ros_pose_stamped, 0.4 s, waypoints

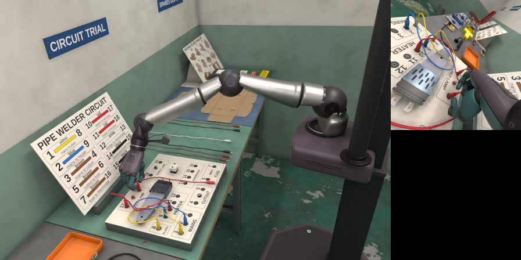R 625 433 843, 6 2 -100, -17 99 1, 11, tips 17 28 107, 18 66 107, 6 43 72, -10 40 65, -22 39 57. Base. Camera -59 1083 1591, 46 -73 -50, -86 -50 -7
pose: {position: {x: 0.6249, y: 0.4331, z: 0.8427}, orientation: {x: -0.085, y: 0.996, z: 0.006, w: 0.033}}
gripper: {position: 0.0114}
thumb: {thumb_x: 0.0175, thumb_y: 0.0279, thumb_z: 0.1073}
index: {index_x: 0.0178, index_y: 0.0656, index_z: 0.1075}
middle: {middle_x: 0.0063, middle_y: 0.0429, middle_z: 0.0721}
ring: {ring_x: -0.0100, ring_y: 0.0403, ring_z: 0.0650}
little: {little_x: -0.0216, little_y: 0.0393, little_z: 0.0571}
base: {forward: 0.0000, left: 0.0000, turn_left: 0.000}

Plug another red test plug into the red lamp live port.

pose: {position: {x: 0.6247, y: 0.4335, z: 0.8715}, orientation: {x: -0.085, y: 0.996, z: 0.006, w: 0.033}}
gripper: {position: 0.0133}
thumb: {thumb_x: 0.0178, thumb_y: 0.0277, thumb_z: 0.1063}
index: {index_x: 0.0176, index_y: 0.0663, index_z: 0.1075}
middle: {middle_x: 0.0063, middle_y: 0.0449, middle_z: 0.0785}
ring: {ring_x: -0.0100, ring_y: 0.0405, ring_z: 0.0656}
little: {little_x: -0.0214, little_y: 0.0396, little_z: 0.0586}
base: {forward: -0.0001, left: 0.0005, turn_left: 0.000}
